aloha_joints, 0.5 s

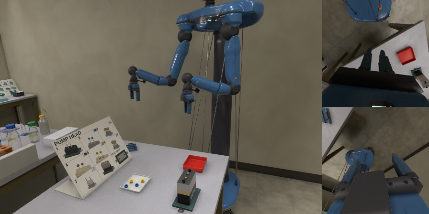R joints 23 14 101 0 -114 -23, 472 -386 280, 0 0 -100, 0 -100 0, 94. L joints -28 -12 123 0 -111 18, 319 88 245, 0 0 -100, 18 98 0, 24. Torso joints 845. Base. Camera 1221 1142 659, -53 -81 -26, -83 56 -4
[-0.490, -0.208, 2.154, -0.001, -1.946, 0.309, 0.25, 0.408, 0.242, 1.754, 0.000, -1.996, -0.408, 1.00, 0.845, 0.000, 0.000, 0.000]

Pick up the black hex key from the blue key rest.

[-0.490, -0.208, 2.154, 0.000, -1.946, 0.309, 0.25, 0.408, 0.242, 1.755, 0.000, -1.996, -0.408, 1.00, 0.845, 0.087, -0.016, 0.056]
